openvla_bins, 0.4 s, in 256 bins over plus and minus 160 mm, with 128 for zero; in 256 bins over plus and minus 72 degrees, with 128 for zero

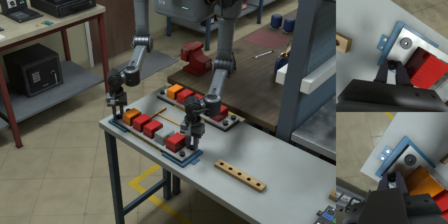R -241 19 1958, 1 83 56, 99 -7 8, 22. L 106 150 1757, 2 83 56, -90 -23 37, 24. Base. Camera 1154, -1 -83 -56

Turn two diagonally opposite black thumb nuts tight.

128 128 128 129 173 158 45 128 128 128 129 173 159 48 128 128 128
